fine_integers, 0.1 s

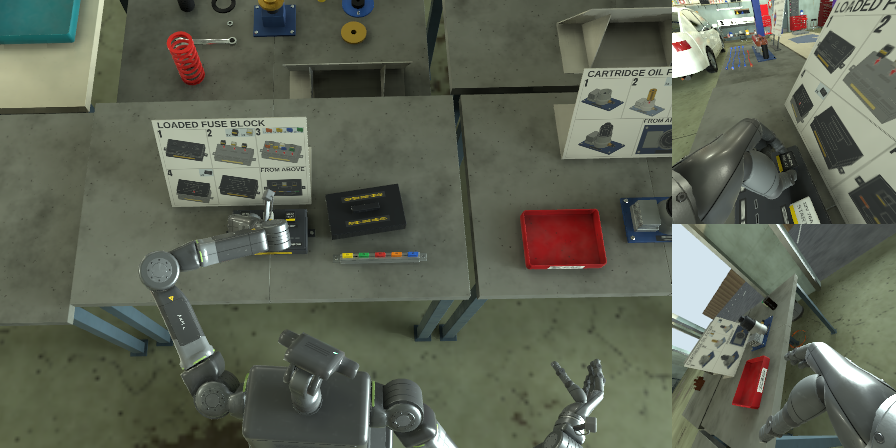R 175 -648 187, 95 20 -24, 12 -95 -30, 96, tips 15 -12 123, 21 106 124, 4 106 125, -13 107 122, -28 104 102. L 557 227 78, 51 5 -86, 8 -100 -1, 11, tips 15 -29 124, 15 -65 125, 7 -45 63, -10 -43 56, -22 -42 51. Base. Camera -64 -101 1783, 34 4 -94, 6 -100 -2
17461,-64843,18699,-22462,1190,-17085,9600,1495,-1205,12306,2111,10567,12423,395,10635,12532,-1255,10671,12162,-2816,10437,10222,55744,22720,7791,-29975,-1168,-8267,1127,1523,-2856,12392,1540,-6471,12520,666,-4495,6280,-1044,-4263,5594,-2187,-4170,5129,0,0,0

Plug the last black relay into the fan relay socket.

17463,-64855,18688,-22461,1191,-17085,9600,1492,-1200,12307,2112,10562,12425,393,10631,12533,-1256,10666,12164,-2816,10434,10224,55691,22623,7283,-29989,-1148,-8255,0,1908,-6157,10958,2166,-3011,10874,666,-4499,6276,-1065,-4290,5553,-2145,-4166,5134,-12,-8,0
